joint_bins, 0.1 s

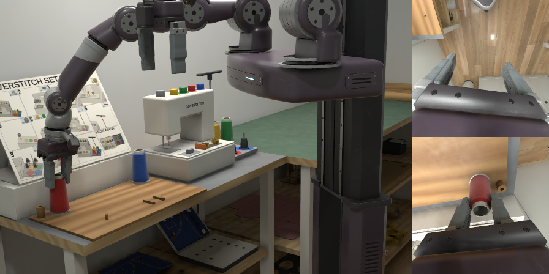R joints 2 88 -3 56 -11 34 61, 597 -232 98, 8 -11 -99, 81 59 0, 42. L joints -1 12 0 124 0 43 25, 374 182 432, 0 0 -100, -40 92 0, 94. Torso joints 943. Base. Camera 582 1254 537, -26 -94 -23, -96 27 -3

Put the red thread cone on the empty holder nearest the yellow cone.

129 119 131 137 127 125 129 99 128 128 128 128 128 128 128 255 128 128 128 128
